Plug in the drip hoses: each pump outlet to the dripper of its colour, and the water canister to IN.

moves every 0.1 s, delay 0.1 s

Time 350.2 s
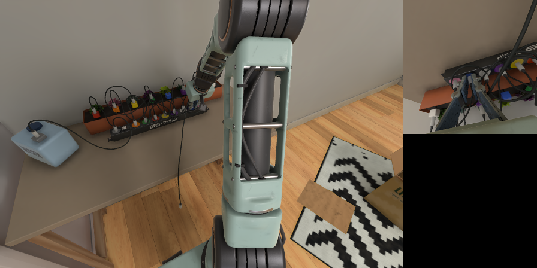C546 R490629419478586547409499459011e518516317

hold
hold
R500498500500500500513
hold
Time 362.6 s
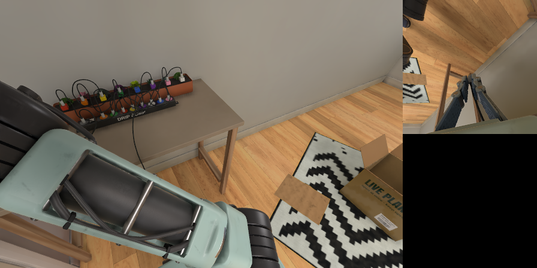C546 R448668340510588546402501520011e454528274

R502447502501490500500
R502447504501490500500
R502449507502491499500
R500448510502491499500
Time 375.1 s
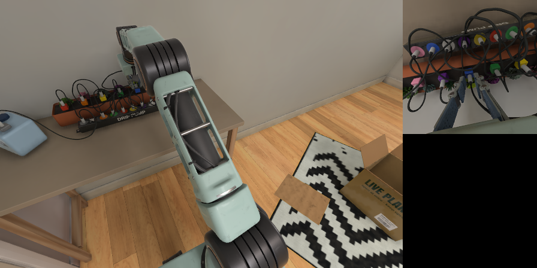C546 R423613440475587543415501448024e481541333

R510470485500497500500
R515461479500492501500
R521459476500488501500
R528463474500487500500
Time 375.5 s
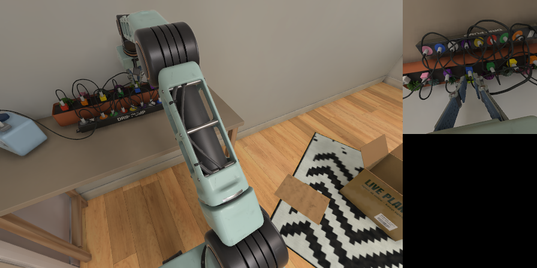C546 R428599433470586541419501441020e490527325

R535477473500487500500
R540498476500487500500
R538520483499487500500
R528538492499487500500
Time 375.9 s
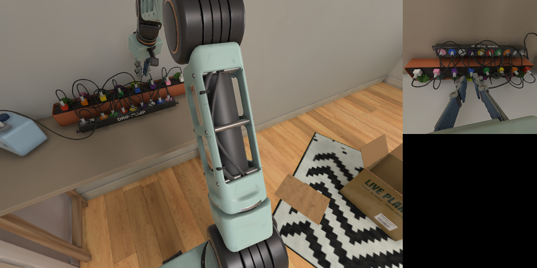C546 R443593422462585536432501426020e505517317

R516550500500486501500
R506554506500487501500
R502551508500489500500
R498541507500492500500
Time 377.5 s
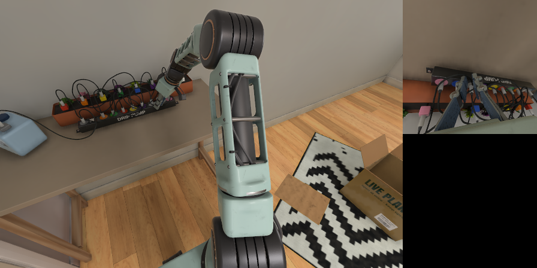C546 R449630424453585525453500412016e512530334

R500500500500500500484
hold
hold
hold
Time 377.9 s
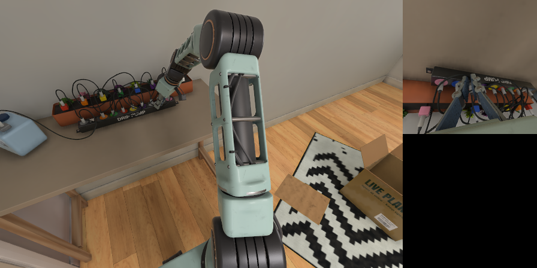C546 R449630424453585525453500412004e512530334

hold
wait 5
R500501500
hold
hold
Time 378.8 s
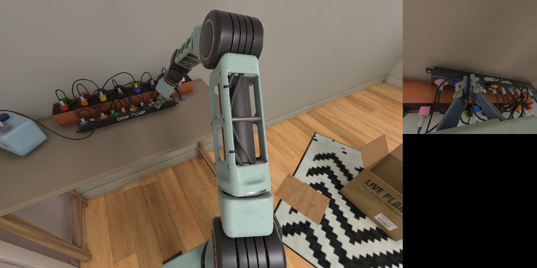C546 R449631424453585525453500412003e512530334

hold
R497499495500508500500
R493499490500515500500
R491498488500518500500
R491499489500519500500
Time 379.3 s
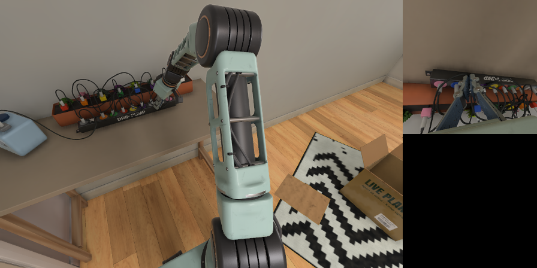C546 R448630421456585530443500418003e509527330

R493499490500518500500
R494499490499517500500
R495500489499517500500
R496500490499515499500
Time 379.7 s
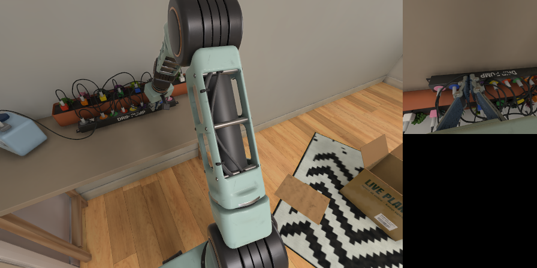C546 R445630418466584541423500436003e499522321

R498500493499509499500
R500500496
R501500497499500500500
hold
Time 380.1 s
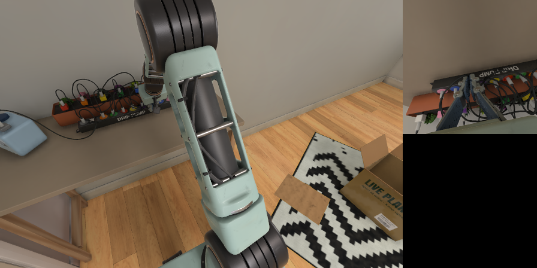C546 R444630416473584546414500449003e491521316

R501501497
R500501497499501500500
R496501495499507500500
R492502493499514499500
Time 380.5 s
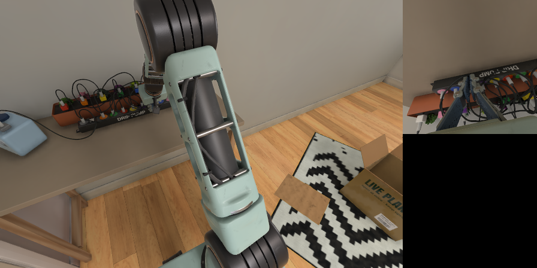C546 R443630416473584547413499451003e491520316

R488502493499518499500
R488501494499518500500
R489501495499518500500
R489501495499517499500
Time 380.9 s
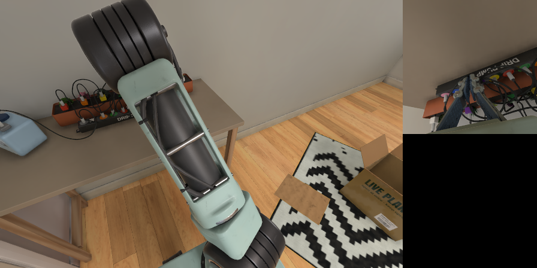C546 R439630414486584552403499475003e476523309

R492500496499510499500
hold
hold
R499501498500500500500
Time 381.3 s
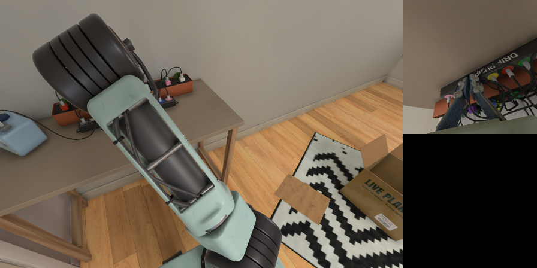C546 R437630414493585553401500488003e466527304

hold
hold
R499501496
R498501494
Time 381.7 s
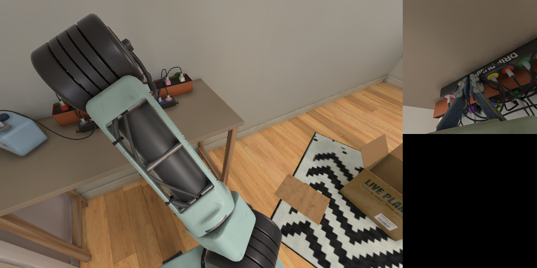C546 R437630414494584554401500488003e466527303

R498501492
R499500493
R500500496
hold
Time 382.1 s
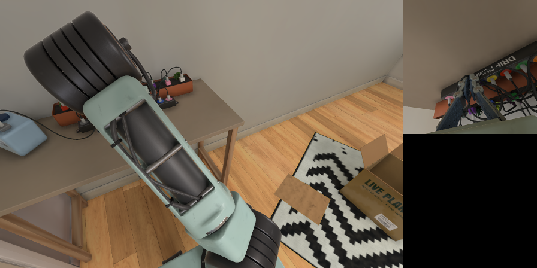C546 R437630411493585553401500488003e466526302

hold
hold
R500500500499500500517
hold
R500500500500500500500
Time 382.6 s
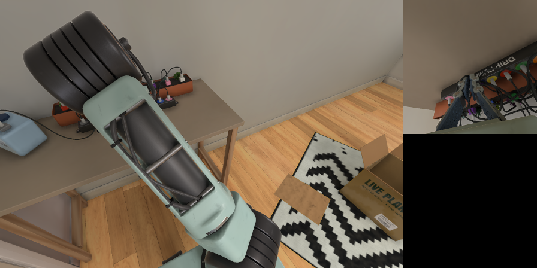C546 R437630411494585552401500488007e466526302

hold
R501496501500498500510
R504489503500496500500
R507485506500491500500
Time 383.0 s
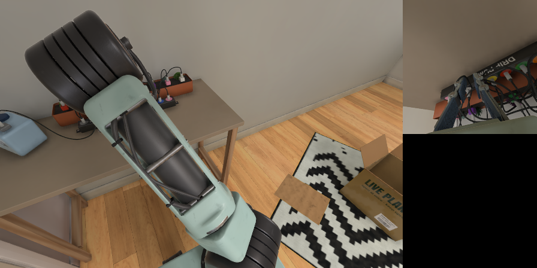C546 R437629411493585552401500487026e467526302

R508484508500486500500
R509486510500483500500
R509487511500482500500
R510488513500481500500
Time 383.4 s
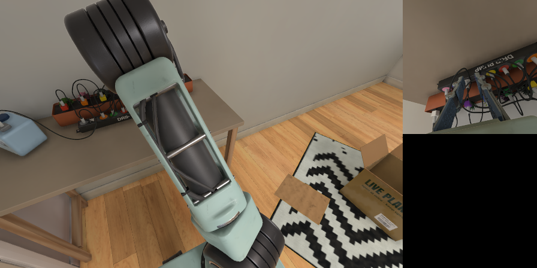C546 R440623414483585550405500468030e479520307

R510490514500482500500
R510492513501483500500
R507494511501486500500
R505496508500491500500
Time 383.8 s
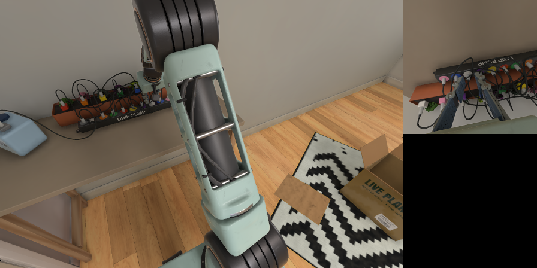C546 R444619420471585544417500444030e493519315

hold
R500500500500499500500
R500500499
hold
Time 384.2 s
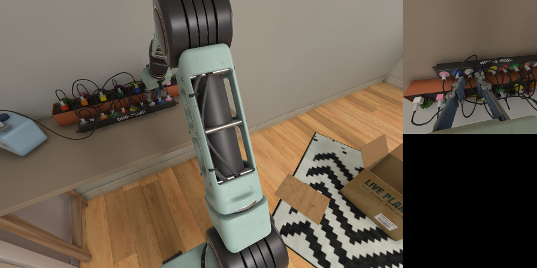C546 R445618422467585541422500437030e496520318

R496501506500500500488
R489502515
R486505519
R488507516
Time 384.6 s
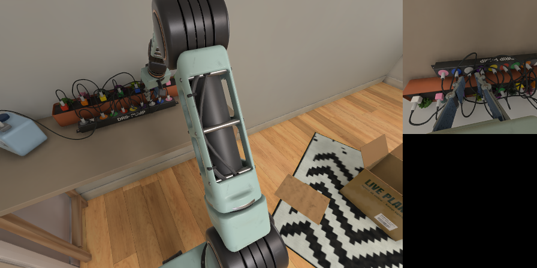C546 R443618425467585541422500437030e495522321

R492508511
R495508506
R498506502
hold
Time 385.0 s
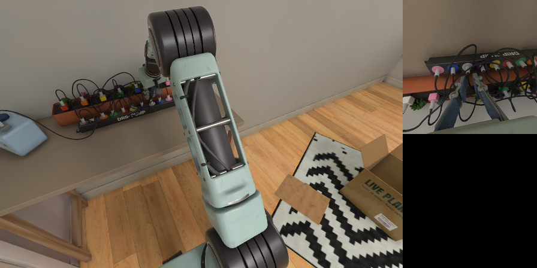C546 R439621430467585541422500437018e492527325

hold
hold
R501502501
R501504501500500500482
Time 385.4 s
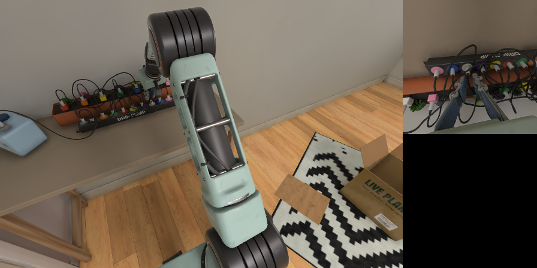C546 R439622430467585541422500437018e492527326

hold
R500501500
hold
hold
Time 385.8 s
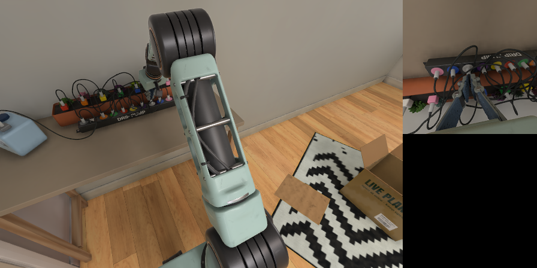C546 R439623430467585541422500437006e492528326

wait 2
R500504500
R500507500499500500500
R500511500498500499500
R500514499498501499500
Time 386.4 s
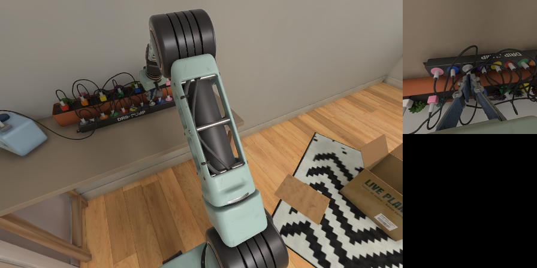C546 R439623431467585541422500437006e492528327

R500515499498507499500
R500513498498513499500
R500512498498510499500
hold
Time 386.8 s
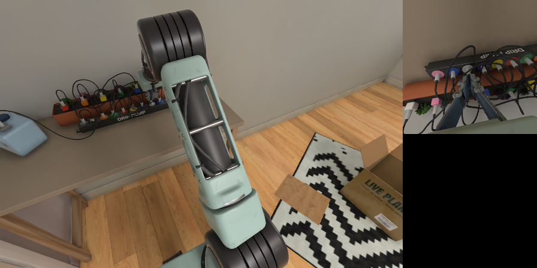C546 R439624431472585545415500447006e488528325

hold
R500506499
R500500500
R500499500499500499500
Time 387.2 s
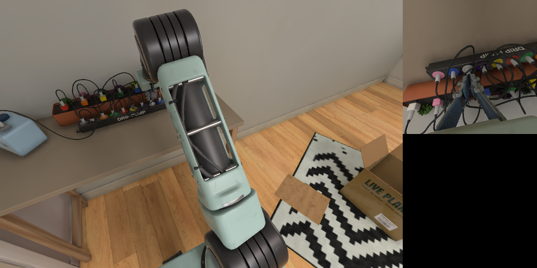C546 R439624431473586544415500448006e487528324

hold
hold
R500499500500500500518
hold
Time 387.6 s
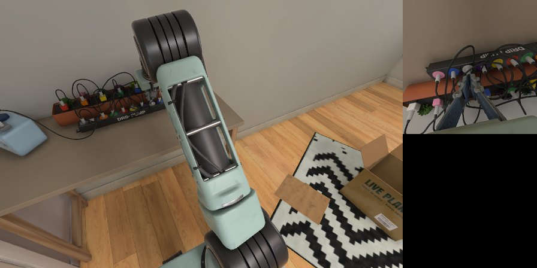C546 R439624431473586544415500448007e486528324

hold
hold
hold
hold
R501494497e498496495
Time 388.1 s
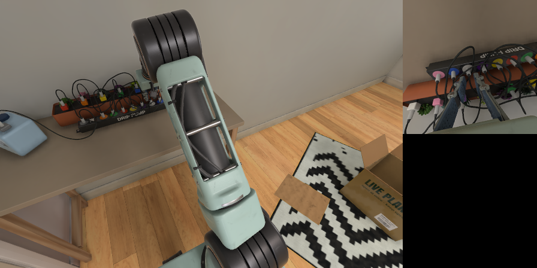C546 R439624431473586544415500448024e486528324

R505482492
R508469487
R510459485
R509454484
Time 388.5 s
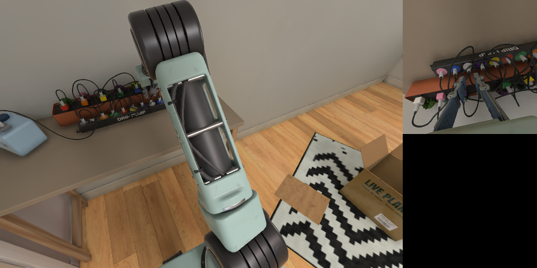C546 R441616427473586544415500448024e488524319

R510452484
R510451486
R509451487
R507456488
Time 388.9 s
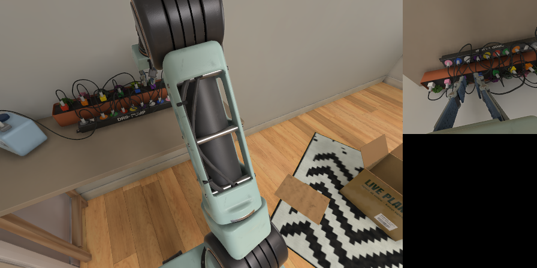C546 R445595421473586544415500448024e493515309

R506463490
R504476494
R501491498
hold
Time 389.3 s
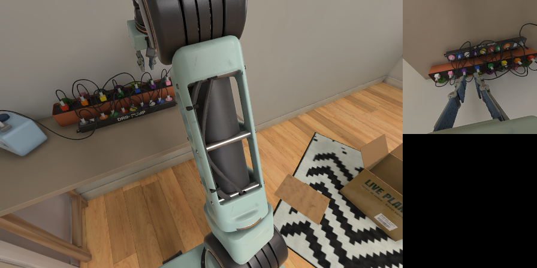C546 R448579416473586544415500448024e496511303

R500500500
hold
R500500500
hold
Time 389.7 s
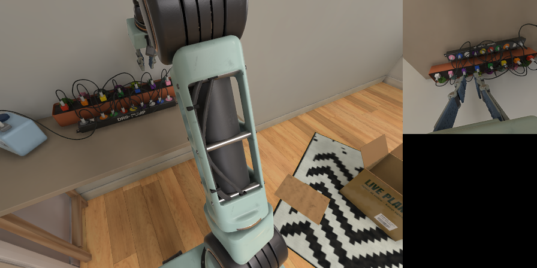C546 R448578416473586544415500448024e497511303

hold
hold
hold
hold
